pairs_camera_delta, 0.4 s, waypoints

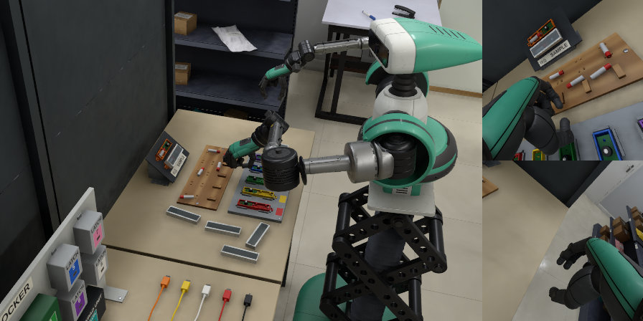R 122 -247 2087, -5 82 57, -97 -18 16, 40, tips 15 20 125, 24 75 126, 7 75 125, -10 41 66, -21 39 60. L -9 28 1818, -8 82 56, 100 9 1, 8, tips 18 -30 107, 18 -63 108, 7 -44 73, -10 -41 63, -21 -39 57. Base. Camera 1946, 6 -82 -57

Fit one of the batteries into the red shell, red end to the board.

R: position x=+0 y=+0 z=+0 rotation rx=+0.0 ry=-0.2 rz=+0.0 thumb thumb_x=+0 thumb_y=+0 thumb_z=+0 index index_x=+0 index_y=+0 index_z=+0 middle middle_x=+0 middle_y=-1 middle_z=+1 ring ring_x=+0 ring_y=+0 ring_z=+0 little little_x=+0 little_y=+0 little_z=+0 | L: position x=-66 y=-18 z=+34 rotation rx=+0.4 ry=+5.0 rz=+1.4 thumb thumb_x=+0 thumb_y=+0 thumb_z=+0 index index_x=+0 index_y=+0 index_z=+0 middle middle_x=-1 middle_y=+0 middle_z=+1 ring ring_x=+0 ring_y=+1 ring_z=+3 little little_x=+0 little_y=+0 little_z=+1 | base forward=+0 left=+0 turn_left=+0.0
